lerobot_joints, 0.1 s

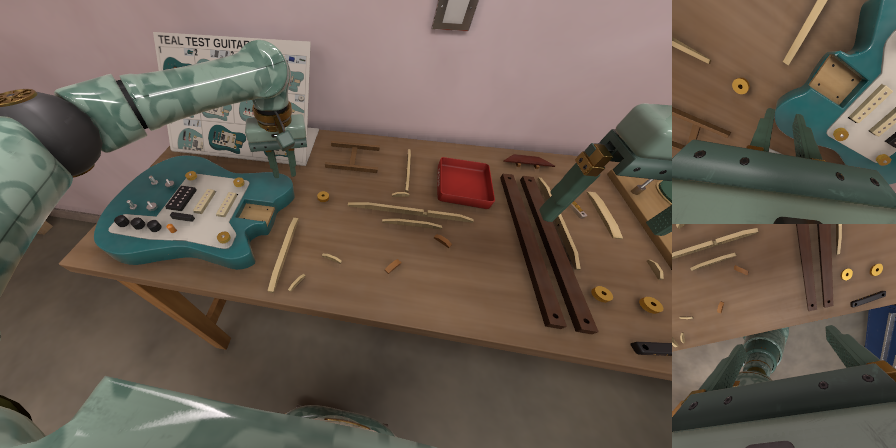R joints 116 61 -88 120 -117 126 -163, 393 -264 1121, 0 0 -100, 0 -100 0, 110. L joints 92 32 -88 75 119 -107 -84, 577 209 964, 1 1 -100, -32 95 0, 27. Torso joints 328. Base. Head 10 52. Camera 144 15 1357, 61 11 -79, 17 -98 0
{"right_j1.pos": 115.9, "right_j2.pos": 60.6, "right_j3.pos": -87.9, "right_j4.pos": 120.4, "right_j5.pos": -117.1, "right_j6.pos": 126.0, "right_j7.pos": -162.8, "right_grip.pos": 100, "left_j1.pos": 92.1, "left_j2.pos": 31.8, "left_j3.pos": -87.8, "left_j4.pos": 75.0, "left_j5.pos": 119.4, "left_j6.pos": -107.2, "left_j7.pos": -84.0, "left_grip.pos": 24, "t1.pos": 328.3, "forward.pos": 0.0, "left.pos": 0.0, "turn_left.pos": 0.0, "pan.pos": 10.0, "tilt.pos": 52.0}

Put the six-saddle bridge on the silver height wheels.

{"right_j1.pos": 115.8, "right_j2.pos": 60.8, "right_j3.pos": -88.0, "right_j4.pos": 120.2, "right_j5.pos": -117.1, "right_j6.pos": 125.9, "right_j7.pos": -163.1, "right_grip.pos": 100, "left_j1.pos": 92.1, "left_j2.pos": 31.6, "left_j3.pos": -87.8, "left_j4.pos": 74.7, "left_j5.pos": 119.4, "left_j6.pos": -107.2, "left_j7.pos": -84.0, "left_grip.pos": 24, "t1.pos": 328.3, "forward.pos": 2.3, "left.pos": -11.4, "turn_left.pos": 0.0, "pan.pos": 9.9, "tilt.pos": 52.0}
